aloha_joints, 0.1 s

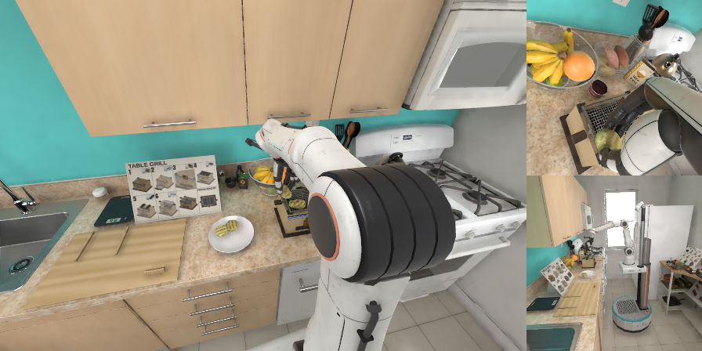R joints 6 4 105 -48 65 49, 597 -131 254, -5 7 -100, 52 -85 -9, 25, tips 22 41 176, 34 86 178, 9 88 178, -14 58 89, -31 56 81. Torso joints 587. Base. Camera 26 131 760, 78 -23 -58, -29 -96 0
[0.104, 0.065, 1.824, -0.846, 1.131, 0.856, 0.19, 0.022, 0.041, 0.176, 0.034, 0.086, 0.178, 0.009, 0.088, 0.178, -0.014, 0.058, 0.089, -0.031, 0.056, 0.081, 0.587, 0.000, 0.000, 0.000]

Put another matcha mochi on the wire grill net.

[0.234, 0.058, 1.840, -0.751, 0.986, 0.692, 0.08, 0.022, 0.043, 0.176, 0.033, 0.084, 0.178, 0.009, 0.087, 0.178, -0.015, 0.058, 0.089, -0.030, 0.056, 0.080, 0.587, 0.000, 0.000, 0.000]
